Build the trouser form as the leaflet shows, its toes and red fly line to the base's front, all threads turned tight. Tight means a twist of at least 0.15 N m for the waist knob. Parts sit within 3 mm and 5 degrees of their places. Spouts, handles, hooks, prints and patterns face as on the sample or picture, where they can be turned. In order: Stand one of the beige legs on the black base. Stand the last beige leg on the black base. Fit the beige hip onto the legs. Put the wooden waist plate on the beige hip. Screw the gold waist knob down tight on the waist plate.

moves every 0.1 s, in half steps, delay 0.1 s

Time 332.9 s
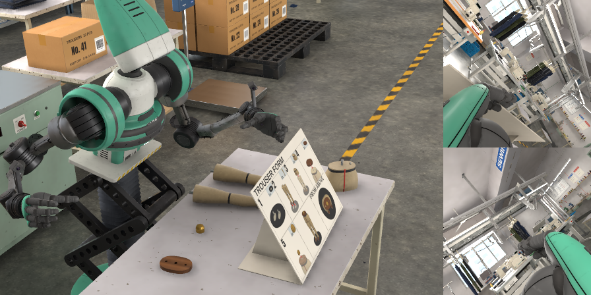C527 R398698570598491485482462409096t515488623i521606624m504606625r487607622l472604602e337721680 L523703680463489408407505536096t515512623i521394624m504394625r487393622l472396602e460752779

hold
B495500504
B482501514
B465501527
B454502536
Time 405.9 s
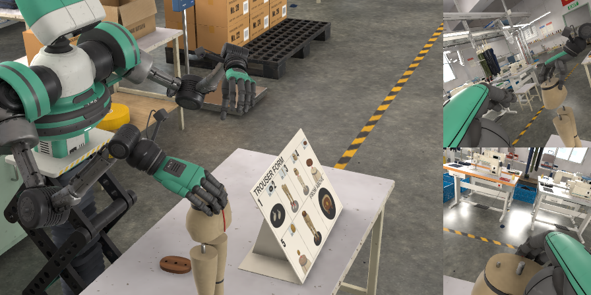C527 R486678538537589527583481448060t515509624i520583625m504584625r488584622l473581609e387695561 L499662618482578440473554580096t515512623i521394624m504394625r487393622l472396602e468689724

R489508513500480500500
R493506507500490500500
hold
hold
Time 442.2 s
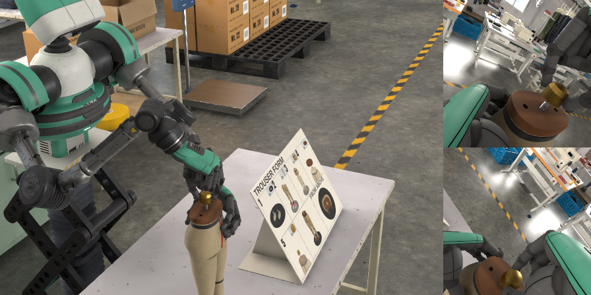C527 R485676540499600498600501493012t516528624i516565625m506545563r490543556l478542551e395677553 L485698542463536414409502541069t518496625i522412625m505411625r488412621l473414609e459691675

R500508496
hold
hold
hold
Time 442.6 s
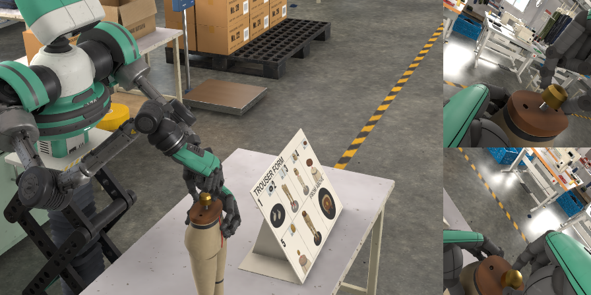C527 R485677540499600498600501493012t516528624i516565625m506545563r490543556l478542551e395677553 L485698542463536415409502541069t518496625i522412625m506411625r489412621l473414609e459691675

L504522500
hold
R505502494 Lt485468495m500509499
R505504494
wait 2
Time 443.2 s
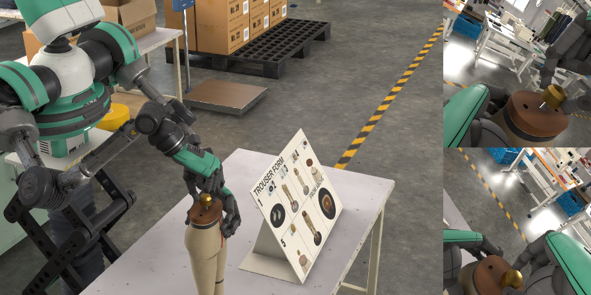C527 R485678539499600498600501493012t516528624i516565625m506545563r490543556l478542551e395677553 L485698542463536415409502541069t517496625i522412625m506411625r489412621l473414609e460691675

R502500498
hold
R502500500
R500502500 Lt484468494
hold
R502502498
hold
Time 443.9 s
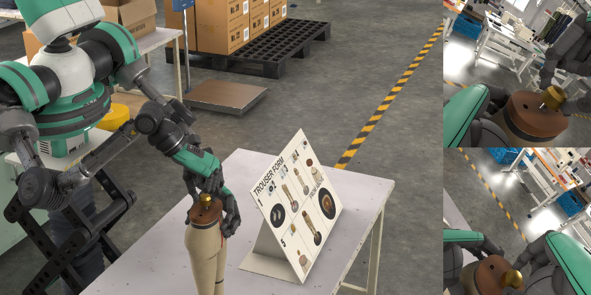C527 R485678540499600498600501493012t516528624i516565625m506545563r490543556l478542551e395677553 L485698542463536415409502541069t517496624i522412625m506411625r489412621l473414609e460691675

hold
R502502498 Ll501501500
R502504498
R500508500
R502512498
R502512498
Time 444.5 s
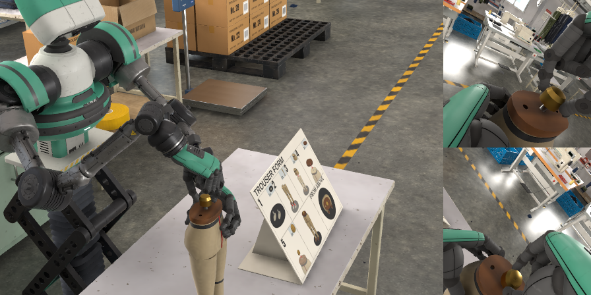C527 R485679540499600498600501493012t516528624i516565625m506545563r490543556l478542551e394678553 L485698542463536415409502541069t517496624i522412625m506411625r489412621l474415609e460691675

hold
R502504498i501488497
hold
Ll502501500
Rt501512497i501490498
R500502498t500504499i500496499
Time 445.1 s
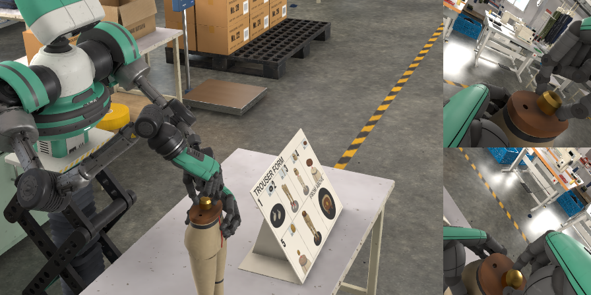C527 R485680540499600498600501493012t515528624i515566625m506545563r490543556l478542551e394679553 L485698542463536415409501541069t517497624i522413625m506411625r489412621l475415609e460691675

R496502498t500499500i501500500
R492502497t500498500i500501500
R492502497502500500500t500498500i500501500
R492504499t500497500i500501499
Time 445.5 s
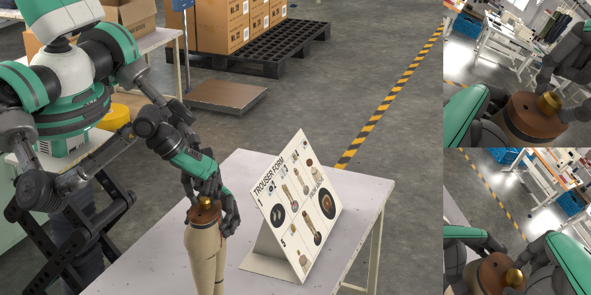C527 R483680540499600499600501493015t515527624i515570626m506545563r490543556l478542551e393679552 L485697542462536415409502541070t516497624i522413625m506412625r489412621l475415609e460691675

R492504497t500494500i500503499m500500501r500500501l500500501
R492504497502500500500t500489500i500508499m500499505r500497503l500498504
R492504497t500485500i501514500m500498507r500498506l500499503
R492504497t500488500i501514500m500499507r500500504l501498505
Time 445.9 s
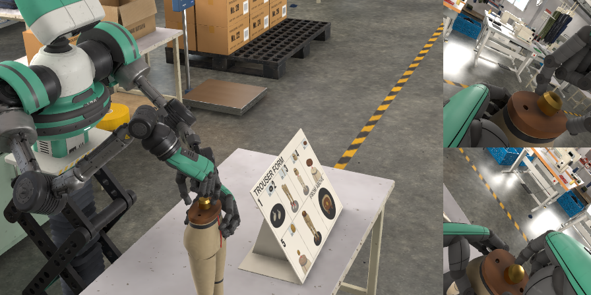C527 R481680540500600500600500493030t515517624i515580625m506543567r490541559l478540554e391680552 L485697542463536415409501541070t516497624i522413625m506412625r489412621l475415609e460691675

R492502497m500500506r500500503l501500503
R487500489500500498500i499500500r500500502l500500503
R482502478i499496500m500500503r500500502l500500502
R476502477i499495500r500500502
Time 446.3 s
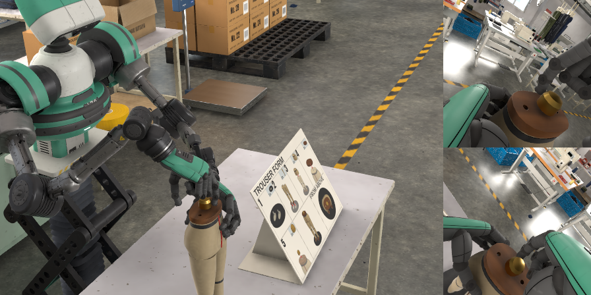C527 R478680538501600500600499493041t515509624i515589625m506543573r490541563l478540557e388681551 L485697542462536415409501541070t516497624i522413625m506412625r489412621l475415609e460691675

R471502487i500495500r500500502l501500501
R472502503i501494500l501500501 Lt486466495i499515499r499505500l499501500
R476502516502500502500i501493501r500500502 Lt501466497i498515499m498508499r498504500l498501500
R487502527i503491501r500499501
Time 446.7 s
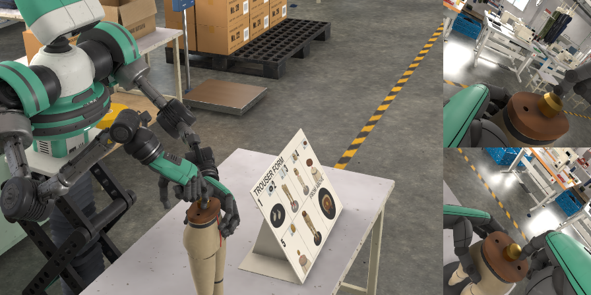C527 R472680538500600500600500492041t515509624i513588625m506543574r490541565l479540559e383683550 L485697543463536415409502541069t516498624i522414625m505413625r489413621l474415609e460691675

R501504532i503492501r500499501l500499501
R515504532i504496500
R526504523i502500500 Lt496468496i498517499m500509499r500505500
R531502509i501502500 Lt494469496i498518499
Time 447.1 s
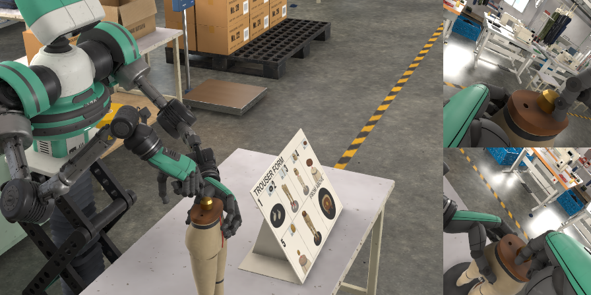C527 R474680544500600500600500492036t515510624i517578625m506543574r490540566l478539560e385684551 L485698542463537415409503541069t520496625i522412625m505411625r488412621l473415609e460691675

R533500495i499505500
R528502481i499508500
R519502468i498510500 Lt492469496i499519499m499510499
R506502460i498511500
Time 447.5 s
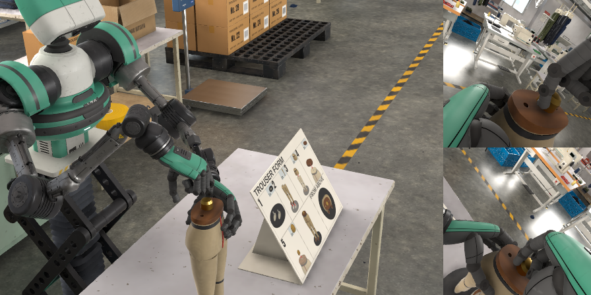C527 R479680542500600500600500494038t515510624i518582626m506543574r490540566l478539560e389682552 L485698542463536414409503541069t520495625i522412625m505411625r488412621l473415609e459691674

R492502461i497506500
R479502472i497500500 Lt491469496m500510499
R470502483i497496500
R468502499i498493500 L504520500t490468496
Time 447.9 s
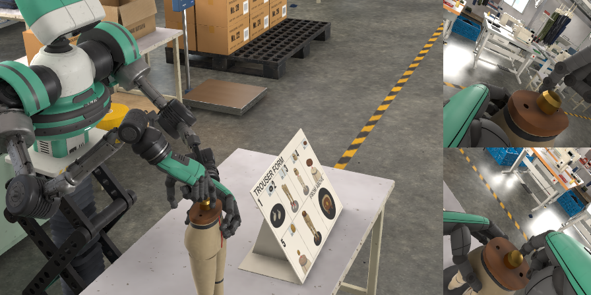C527 R476680537500600500600500493044t515509624i514594625m506543574r490540566l478539560e386682550 L485698542463536415409503541069t519497624i523413626m505412625r488413621l473415609e459691675

R473502513i499490500
R485502525i502488501 Lt490466496i499515499m500508500
R499502534i503488501 Lt499465497i498514499m499507500
R513504533i503493500
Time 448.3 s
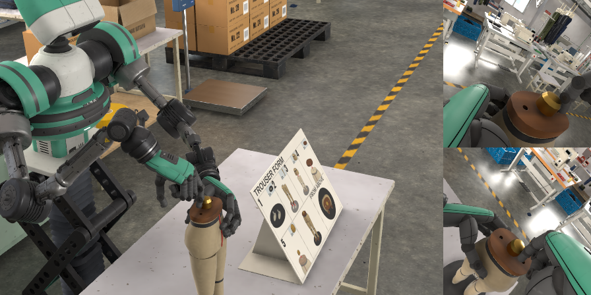C527 R472680541500600500600500491037t515509624i513581625m506543574r490540566l478539560e383684550 L485698543463536415409503541069t519497624i523413625m505412625r488413621l473416609e460691675

R526506525i502499500
R531504509i501502500 L500520498t496468497i498518499m499510499
R533500495i501504501
R526502481i500507501
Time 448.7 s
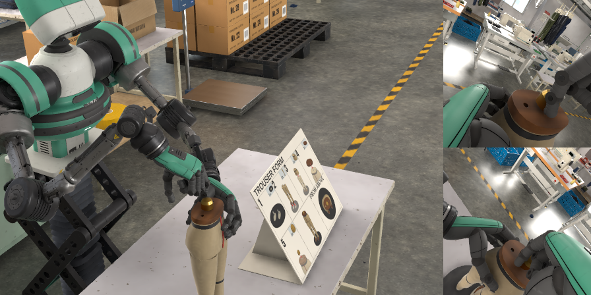C527 R477681544500600500600500493034t515510624i517575625m506543574r490540566l478539560e387683552 L485698542463536414409503541069t521495625i522412625m505411625r488412621l473416609e460691675

R519502468i499510501 Lt494469496
R506502460i498511500
R492502459i496509499
R477502470i497502499 Lt493470496
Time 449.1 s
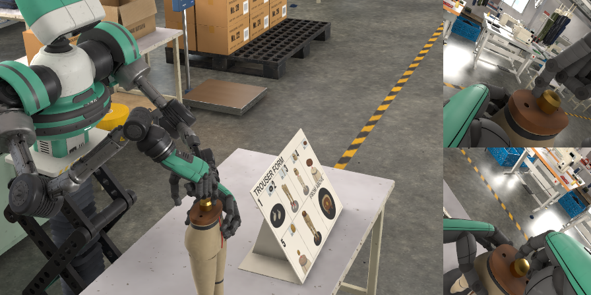C527 R479681539500600500600500493042t515510624i516591625m506543574r490540566l478539560e388681551 L485698542463536414409504541069t521496625i522412626m505411625r488412621l473416609e459691675

R468502483i497497500
R468502499i499493500
R473502513i500490501 Lt493467496i499516499m500508499
R483502524i502488501
